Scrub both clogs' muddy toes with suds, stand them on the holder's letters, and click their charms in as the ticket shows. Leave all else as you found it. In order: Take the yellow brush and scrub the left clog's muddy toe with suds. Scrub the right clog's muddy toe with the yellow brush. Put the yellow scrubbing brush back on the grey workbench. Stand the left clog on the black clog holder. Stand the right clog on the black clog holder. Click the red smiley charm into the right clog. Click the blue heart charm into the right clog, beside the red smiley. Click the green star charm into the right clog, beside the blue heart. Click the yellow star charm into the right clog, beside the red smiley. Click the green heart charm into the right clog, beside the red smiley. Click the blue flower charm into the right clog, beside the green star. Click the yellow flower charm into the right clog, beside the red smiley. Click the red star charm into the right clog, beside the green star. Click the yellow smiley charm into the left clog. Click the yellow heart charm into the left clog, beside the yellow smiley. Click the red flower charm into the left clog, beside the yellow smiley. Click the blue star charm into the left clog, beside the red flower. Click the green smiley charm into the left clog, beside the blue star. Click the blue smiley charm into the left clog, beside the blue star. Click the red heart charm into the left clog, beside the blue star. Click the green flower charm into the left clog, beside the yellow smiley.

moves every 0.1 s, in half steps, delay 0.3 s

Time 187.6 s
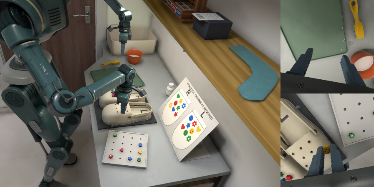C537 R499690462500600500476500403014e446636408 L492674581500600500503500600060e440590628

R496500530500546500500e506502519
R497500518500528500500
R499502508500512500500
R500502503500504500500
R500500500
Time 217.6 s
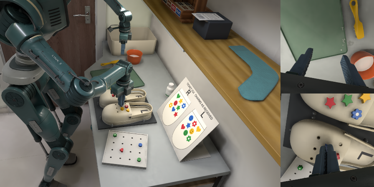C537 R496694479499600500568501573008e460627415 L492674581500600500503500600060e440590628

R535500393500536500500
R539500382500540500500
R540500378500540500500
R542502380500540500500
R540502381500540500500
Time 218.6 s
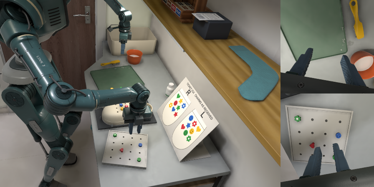C537 R513691430499600500597501523025e450619394 L492674581500600500503500600060e440589628

R509568477500530500500
R505546493499516498500
R501522502499506498500
hold
hold
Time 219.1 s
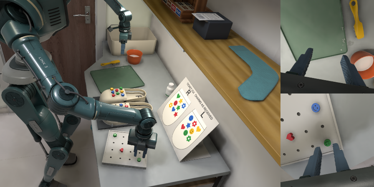C537 R520705410499600500599501484025e451622397 L492674581500600500503500600060e440589628

hold
R500514500498496501500
R501526502498492501500
R501526502
R498518501
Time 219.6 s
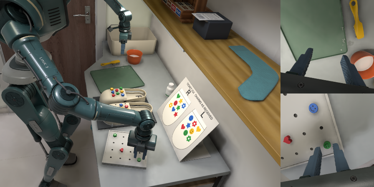C537 R520707409500600500599500483025e451623399 L492674581500600500503500600060e440589628

R500510500
R500504500500500500475
hold
R500500500
hold
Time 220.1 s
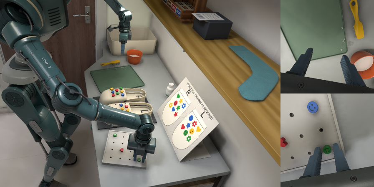C537 R520712410499600499599501486025e453625402 L492674581500600500503500600060e440589628

R501498502
R500484500500496500500
R500466500500490500500
R500436500500472500500
R497414503500452500500
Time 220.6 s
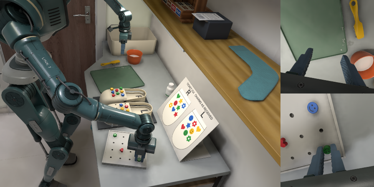C537 R520712410499600499599501487015e453625402 L492674581500600500503500600060e440589628

R490414519500438500500
R481432540500434500500
R471456564500432500500
R461480586501432502500
R456494602501432502500e502512509
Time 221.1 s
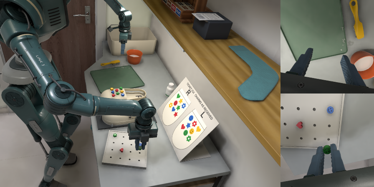C537 R518693413500600499597500526015e450618393 L492674581500600500503500600060e440589628

R454502606501432502500
R452504610500434500500
R451504608500434500500
R452504610500432500500
R454504609501432502500
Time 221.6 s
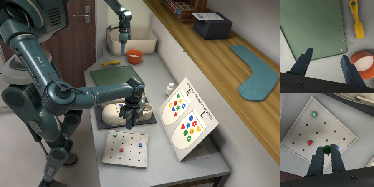C537 R507689438501600499561500579015e449617392 L492674581500600500503500600060e440590628

R456502602501436502500
R461502589500444500500
R471502564500460500500
R481502540500476500500
R492500518500488500500
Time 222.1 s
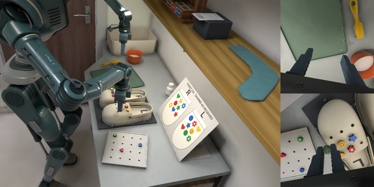C537 R494690467500600500503500600015e456621402 L492674581500600500503500600060e440590628

hold
R500500500
hold
R500504500
R500512500
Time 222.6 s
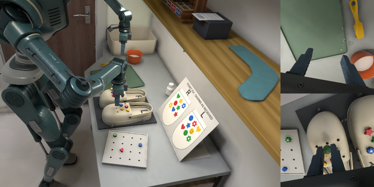C537 R491690475501600500486500599015e459622408 L492674581500600500503500600060e440590628

R500522500501500502500
R502524499
R501520502
R501516502
R500514500
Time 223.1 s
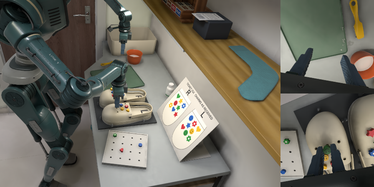C537 R491693475500600500486500599015e459623408 L492674581500600500503500600060e440590628

R500508500
hold
hold
R500504500498500501510
R500504500498500501506
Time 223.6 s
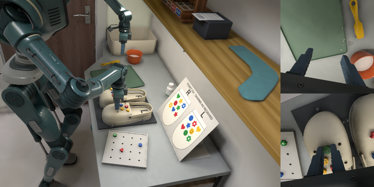C537 R491696475500600500486500599015e458625409 L492674581500600500503500600060e440590628

hold
hold
R499490498
R499476498
R502474499
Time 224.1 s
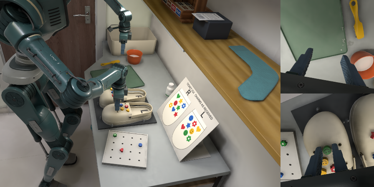C537 R491697475499600499486500599021e458625410 L492674581500600500503500600060e440590628

R501490502
hold
hold
hold
R500502500500500500479
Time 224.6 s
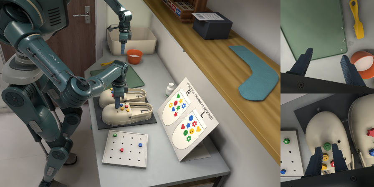C537 R491693475500600500486500599021e459623409 L492674581500600500503500600060e440590628

hold
hold
hold
hold
hold
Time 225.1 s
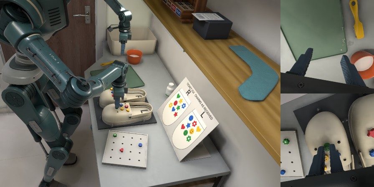C537 R491694475499600500486500599007e459623409 L492674581500600500503500600060e440590628

R500506500
R500518500
R500528500
R499534498
R499540498
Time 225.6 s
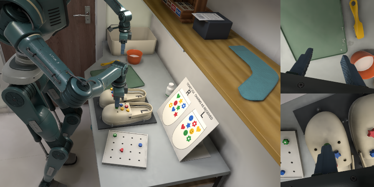C537 R491695475499600500486500599000e459624409 L492674581500600500503500600060e440590628

R499540498
hold
hold
hold
R499516498
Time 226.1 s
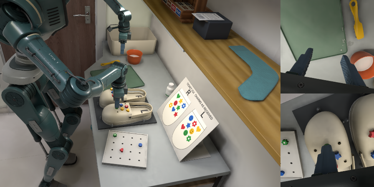C537 R491695475500600499486501599000e459624410 L492673581501600500503500600060e440589627

R500496497503502500525e493504492
R503480495502506499500
R508470488502512499500
R522478468500530500500
R538494446500548500500
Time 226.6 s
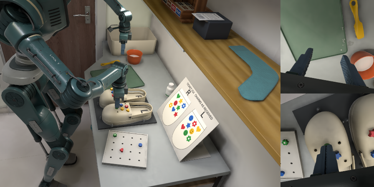C537 R491694474499600500487500599005e459624409 L492674581500600500503500600060e440590628

R545500432500560500500
R548500427500566500500
R551500427500568500500
R552502426500568500500
R551502424499568498500
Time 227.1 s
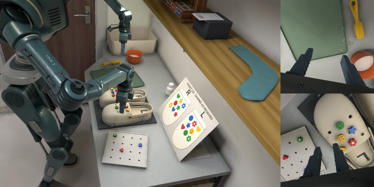C537 R499691462500600500526500596025e456622403 L492673581500600500503500600060e440590628

R550500426499566498500
R548502430500566500500
R546508434500568500500
R538524446500568500500
R529542460499566498500
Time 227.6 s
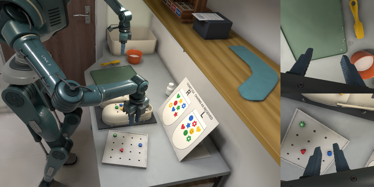C537 R513691441500600500579500561025e454620399 L492674581500600500503500600060e440590628

R514558477499562498500
R506562492499556498500
R502550499500542500500
R500534500500526500500
R502516499
